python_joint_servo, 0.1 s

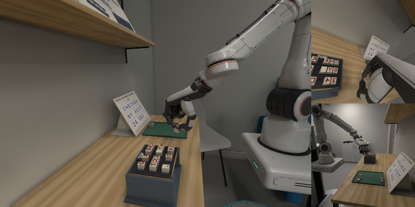R joints -30 -12 137 -67 54 81, 478 98 131, 6 -4 -100, 85 -52 7, 4, tips 24 48 155, 25 83 157, 9 64 89, -15 60 80, -31 59 72. Torso joints 440. Base. Camera 418 679 379, 24 -94 -24, -97 -24 -3
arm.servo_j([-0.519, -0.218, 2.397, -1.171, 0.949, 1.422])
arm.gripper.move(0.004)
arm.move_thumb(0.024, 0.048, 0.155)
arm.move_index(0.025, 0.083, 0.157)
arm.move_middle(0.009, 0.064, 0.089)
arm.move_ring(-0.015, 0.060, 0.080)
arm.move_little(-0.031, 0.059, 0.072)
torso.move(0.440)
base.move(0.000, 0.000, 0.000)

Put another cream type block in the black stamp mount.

arm.servo_j([-0.605, -0.183, 2.361, -1.140, 0.853, 1.377])
arm.gripper.move(0.000)
arm.move_thumb(0.025, 0.056, 0.152)
arm.move_index(0.026, 0.075, 0.154)
arm.move_ring(-0.015, 0.061, 0.080)
arm.move_little(-0.030, 0.059, 0.072)
